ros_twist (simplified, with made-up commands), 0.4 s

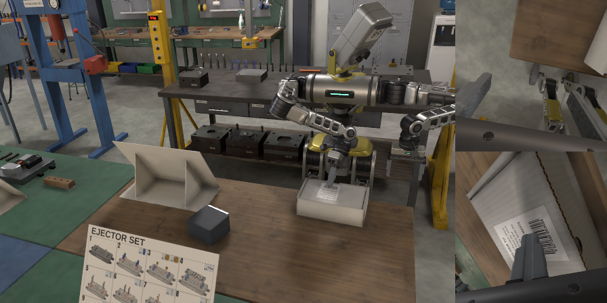R 364 15 101, 55 -18 -81, -78 24 -58, 0. L 300 280 143, 0 0 -100, 0 -100 0, 100. Base. Camera 1690 191 939, -81 -37 -46, -38 92 -8

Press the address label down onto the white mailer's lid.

right_twist: {linear: {x: 0.011, y: -0.002, z: 0.000}, angular: {x: 0.01, y: 0.02, z: 0.00}}
right_gripper: {position: 0.000}
left_twist: {linear: {x: 0.000, y: 0.000, z: 0.000}, angular: {x: 0.00, y: 0.00, z: 0.00}}
left_gripper: {position: 0.100}
cmd_vel: {linear: {x: 0.000, y: 0.000}, angular: {z: 0.000}}
